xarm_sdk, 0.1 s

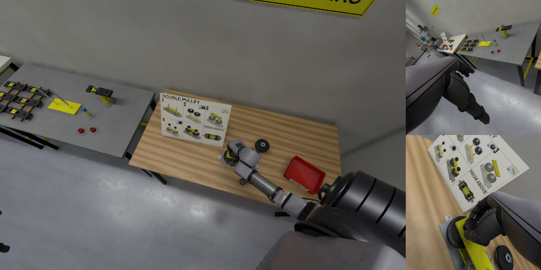R 330 -392 972, -2 0 -100, 91 -41 -2, 30, tips 17 24 124, 22 68 124, 5 70 124, -12 42 56, -28 39 52. L 591 425 1311, 0 0 -100, -100 0 0, 96, tips 15 12 123, 26 -105 124, 5 -106 125, -16 -106 122, -40 -102 103. Base. Camera 205 -43 1882, 32 -30 -90, -69 -73 0
right.set_servo_cartesian([330.0, -391.9, 972.0, -178.9, 0.5, 65.8])
right.set_gripper_position(268)
right.move_thumb(16.8, 23.9, 123.6)
right.move_index(22.4, 68.2, 124.4)
right.move_middle(5.0, 70.2, 124.1)
right.move_ring(-11.7, 41.8, 56.3)
right.move_little(-27.5, 39.2, 51.6)
left.set_servo_cartesian([590.6, 425.2, 1311.3, 179.9, 0.0, -89.9])
left.set_gripper_position(850)
left.move_thumb(15.0, 12.0, 123.1)
left.move_index(25.9, -105.4, 124.4)
left.move_middle(5.0, -106.2, 125.3)
left.move_ring(-16.1, -106.3, 121.7)
left.move_little(-39.7, -102.0, 103.2)
base.move(0.0, 0.0, 0.0)

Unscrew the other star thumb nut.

right.set_servo_cartesian([335.3, -394.5, 972.1, -179.9, -0.2, 88.9])
right.set_gripper_position(136)
right.move_thumb(18.9, 54.2, 113.6)
right.move_index(21.4, 59.3, 122.4)
right.move_middle(5.0, 61.7, 121.1)
right.move_ring(-11.6, 42.4, 55.6)
right.move_little(-27.4, 39.7, 51.1)
left.set_servo_cartesian([592.0, 424.9, 1312.3, 180.0, 0.0, -89.9])
base.move(0.2, -0.1, 0.0)
